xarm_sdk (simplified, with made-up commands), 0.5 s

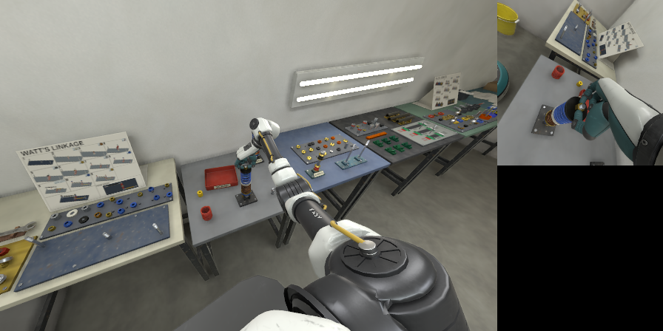R 560 -343 245, 1 0 -100, 39 92 0, 5, tips 18 32 106, 18 60 108, 6 44 64, -10 41 57, -21 41 52. Base. Head -32 43. Camera 63 -49 807, 62 -39 -68, -53 -85 0
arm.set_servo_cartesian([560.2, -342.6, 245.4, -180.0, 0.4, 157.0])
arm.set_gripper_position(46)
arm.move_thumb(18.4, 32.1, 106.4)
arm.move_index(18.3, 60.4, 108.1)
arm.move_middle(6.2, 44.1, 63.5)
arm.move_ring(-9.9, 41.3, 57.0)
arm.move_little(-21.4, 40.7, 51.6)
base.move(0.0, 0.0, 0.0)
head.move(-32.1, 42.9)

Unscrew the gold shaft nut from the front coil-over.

arm.set_servo_cartesian([560.5, -342.2, 247.6, -180.0, -0.1, 170.2])
arm.set_gripper_position(0)
arm.move_thumb(18.6, 41.5, 101.6)
arm.move_index(19.9, 50.4, 101.9)
arm.move_middle(6.2, 45.1, 62.5)
arm.move_ring(-9.9, 42.3, 56.0)
arm.move_little(-21.1, 40.9, 51.3)
base.move(0.1, 0.0, 0.0)
head.move(-32.0, 42.9)
